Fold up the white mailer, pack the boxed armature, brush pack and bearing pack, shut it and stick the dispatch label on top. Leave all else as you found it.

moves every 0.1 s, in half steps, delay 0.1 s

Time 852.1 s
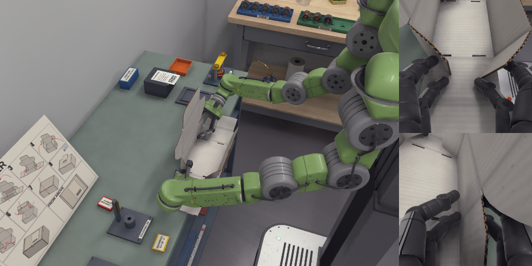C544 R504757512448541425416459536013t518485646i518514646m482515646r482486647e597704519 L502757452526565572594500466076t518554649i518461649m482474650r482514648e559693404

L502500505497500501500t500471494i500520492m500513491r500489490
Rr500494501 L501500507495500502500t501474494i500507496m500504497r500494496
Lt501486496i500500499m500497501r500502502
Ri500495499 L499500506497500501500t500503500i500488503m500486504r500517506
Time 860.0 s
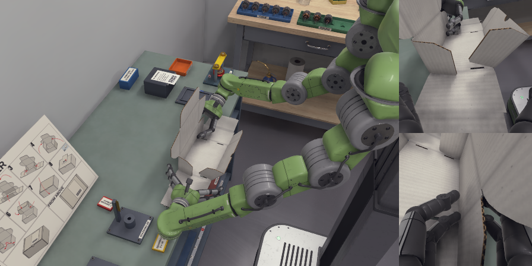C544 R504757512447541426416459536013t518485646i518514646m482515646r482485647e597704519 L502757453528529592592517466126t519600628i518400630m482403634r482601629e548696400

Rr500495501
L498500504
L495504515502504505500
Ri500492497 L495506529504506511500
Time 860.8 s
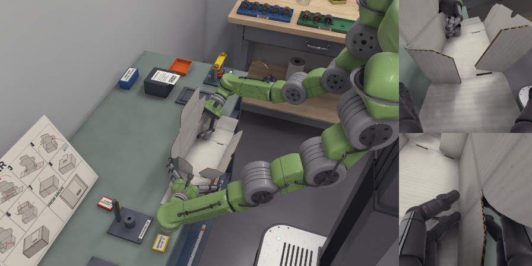C544 R504757512448541426416459536013t518485646i518514646m482515646r482485647e597704519 L503759462530528591590524463126t519598629i518401631m482404635r482600630e549697404

L512498530t500496504i500505503m500499497r500496502
L506498520500500496500t500493506i500504502m500501498r500493504
L502500510497500492500t500496504i500496497m500504500
L497500505497500492500t500494505m500505502r500495503
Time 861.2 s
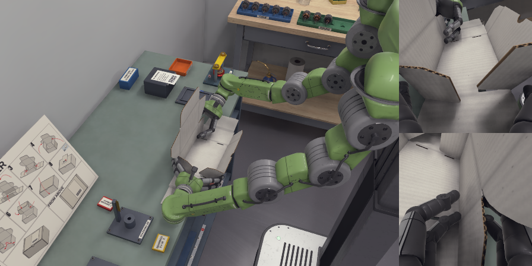C544 R504757512448541426416459536014t518485646i518515646m482515646r482486647e597704519 L505758467530528591590523464126t519593633i518406634m482407636r482594634e551698406

L498500504496500489500t500501499m500508505r500491506
Ri500493498r500494502 L498500504494500488500t500494503i500510506m500504502r500493504
L499500502494500488500r500495502
L497500501494500488500t500493504i500511506m500502500r500496501
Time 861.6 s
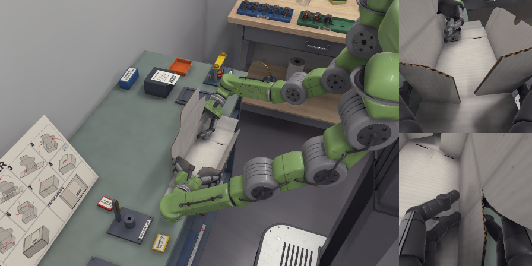C544 R504757512448541426416459536013t518485646i518515646m482515646r482485647e597704519 L505758468532529590592515463126t518591635i518405633m482414639r482586639e548697407

L496500503493498486500t500494504i500507504m500503501r500496502
L496498503493498486500i500505502
L496500503494500488500i500504501m500502501
L494500504497500492500t500496502i500504501m500503501r500497501
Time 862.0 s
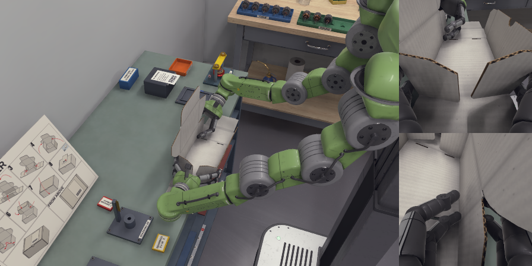C544 R504757512447541426416459536014t518485646i518515646m482515646r482486647e597704519 L505758468535529589593503463126t518584640i518417640m482417640r482581641e544694407

Re500500500 L496500503498500495500i500502501m500503501r500497501e497504501
Lt500497502i500501501m500502501r500498501e506508501
Li500501501m500501501
Rr500493501 Lt500494503i500505503m500505503r500495503
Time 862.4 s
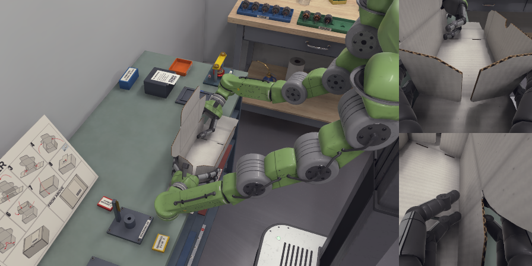C544 R504757512447541426416459536014t518485646i518515646m482515646r482486647e597704519 L504758468536529589593500462126t518582641i518419641m482419641r482579642e543694407

Lt500494503i500505503m500505503r500495503
Lt500494503i500505503m500505503r500495503
Lt500489506i500511506m500510505r500490505
Li500512506m500511506r500488506
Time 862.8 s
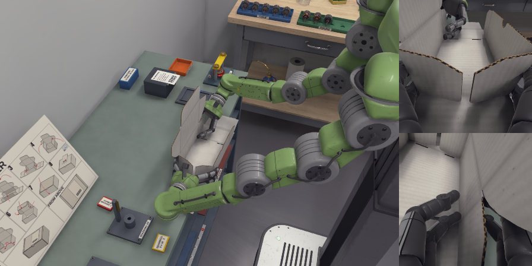C544 R504757512447541426416459536014t518485646i518515646m482515646r482486647e597704519 L504758468536529589593500462126t518578643i518422643m482424644r482576644e543694407

L502502505t500491504i500513506m500512505r500486506
L502504505t500490504i500515506m500513505r500484506
Lt500489504i500516506m500515505r500482506
Lt500488504i500518506m500516505r500481505
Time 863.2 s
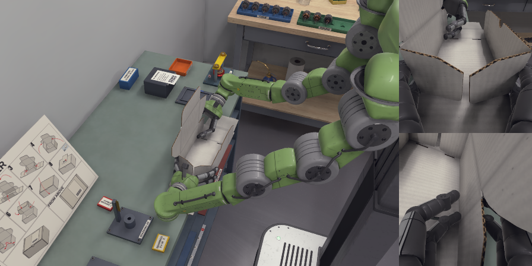C544 R504757512448541426416458536013t518485646i518515646m482515646r482486647e597704519 L504758468536529589593500462126t518575646i518424645m482425646r482575646e543694407

Lt500487504i500520506m500518505r500480505
Ri500494498 Lt500486505i500521507m500520506r500478506
Ri500494499 Lt500485505i500522506m500521506r500477506
Lt500484505i500523506m500522506r500475506
Lt500483505i500525506m500524506r500474506
R506512496499502502500r500492502 Lt500482506i500525507m500526507r500472507
R507500499499506502500i500494498 Lt500481506i500526507m500528507r500470507
R509494504t500494500i500501498m500506500r500486501 Lt500480506i500527507m500530507r500468507
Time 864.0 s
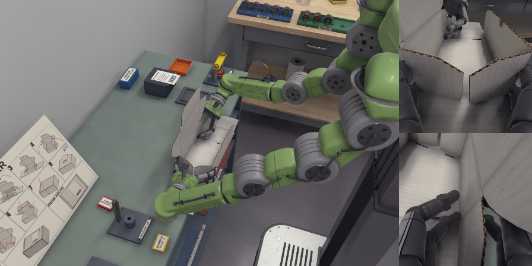C544 R504757512447541426417459537013t518485646i518514647m482515646r482485647e599704518 L504758468536529589593500462126t518575646i518426645m482426646r482574646e543694407

R509492509498502499500t500489500i500508498m500511500r500480500 Lt500478506i500529507m500531506r500467507
R510492511498500495500t500484500i500516498m500516500r500475498 Lt500477506i500530507m500532506r500466507
R511494514499500493500t500483500i500523499m500518500r500472497
R509496518499500493500t500483500i500522501m500518500r500470496
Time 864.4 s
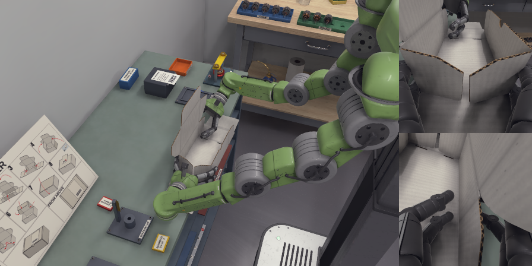C544 R506756514446542427417461539031t518474646i518521645m482525646r482469647e599704518 L504758468537529589592500462126t518574646i518427645m482427646r482574646e542694407

R510498520497498492500t500483500i500520501m500518500r500469495
R513502519498498490500t500482500i500518501m500519500r500467494
R515504520498498490500t500482500i500518500m500519500r500466493
R517506519500498491500t500483500i500518500m500519500r500464492
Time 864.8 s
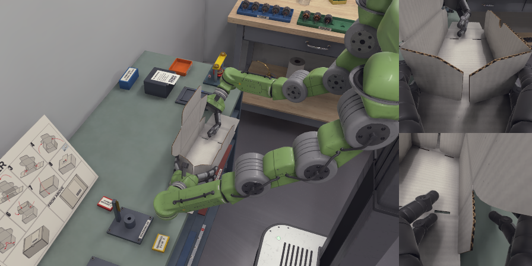C544 R507754519449544426414467539085t519449647i518550647m482550647r482442643e598702522 L504758469537529588592500461126t518573646i518427645m482426646r482574646e542694408

R519506520500498491500t500485500i500518500m500518500r500463489
R520508518501498489500t500485499i500518498m500518498r500465486
R520510518500498491500t500484496i500518495m500517495r500470483
R518506518501498494500t500488495m500511495 Lt500480506m500533507
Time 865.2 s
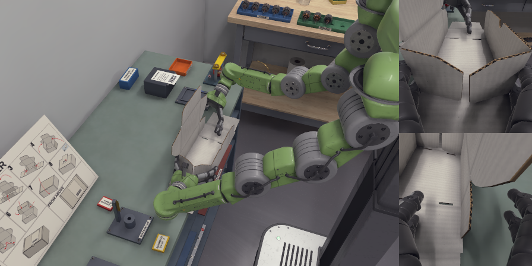C544 R510754523453546425412474540124t519430647i518571646m482571647r482414640e597700524 L504758469537529588592500461126t518573646i518427645m482426646r482574646e542694408

R518500518500498496500t500491496r500492493
R517494519500498496500t500496498r500507505
R517494519501498494500t500499499r500518512
R518494518499498493500r500519512
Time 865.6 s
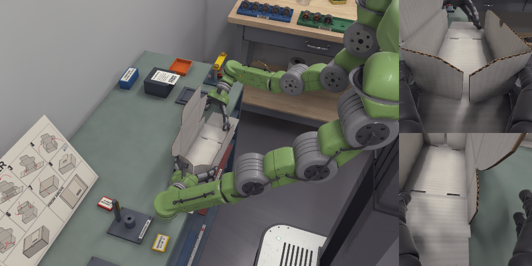C544 R514754528456548424410479539126t519416641i518582642m482582642r482400631e597699527 L504758469537529589592500462126t518574646i518427645m482426646r482574646e543694407

R520494514499500493500r500513508
R518496513499500493500
R517496510499498493500r500503502
R516496508499498493500
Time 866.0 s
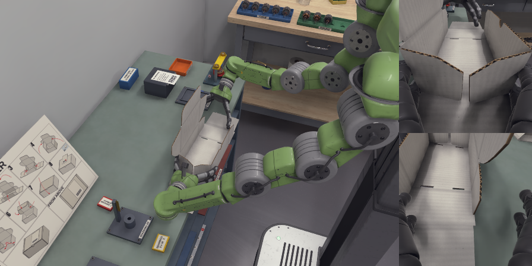C544 R518753531459550424409485539126t519417641i518582642m482582642r482416641e597698529 L504758469536529589592500462126t518574646i518427645m482426646r482574646e543694407

R517496506499498493500
R520496505499500493500
R519496502499500493500
R518498500498498495500
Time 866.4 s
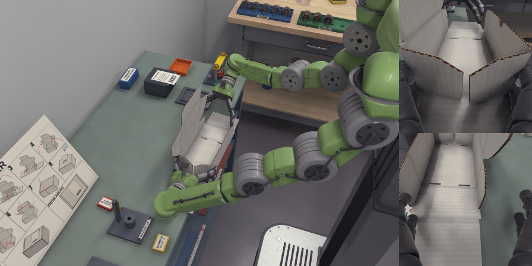C544 R522753532462551423408490538126t519417641i518582642m482582642r482417642e598697529 L504758469537529589592500462126t518574646i518427645m482426646r482574646e543694407

R517496501498498495500
R518498500499500493500
R517498497499500493500
R515498496498500495500
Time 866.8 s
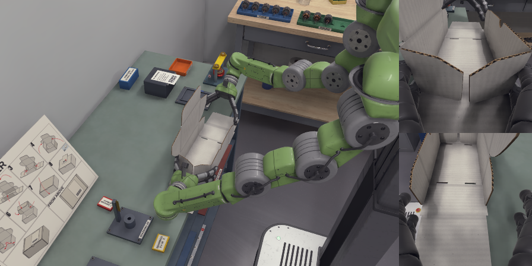C544 R526753532465552422408495538126t519417641i518582642m482582642r482417642e600697528 L504758469536529589592500462126t518574646i518427645m482426646r482574646e543694407

R513498495
R512498493499498497500 Lt500480506m500534507r500465507
R512498493500498496500
R512498493
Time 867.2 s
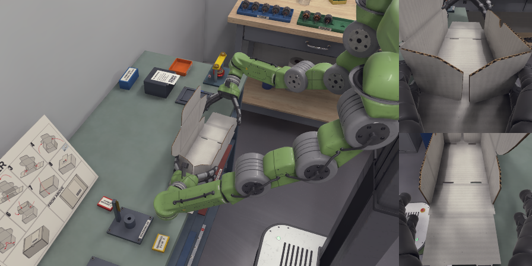C544 R528752532466553422407497538126t519417641i518582642m482582642r482417642e601697528 L504758469536529589592500462126t518574646i518427645m482426646r482573646e543694407

R512498493499500497500
R510498494499500497500
hold
hold
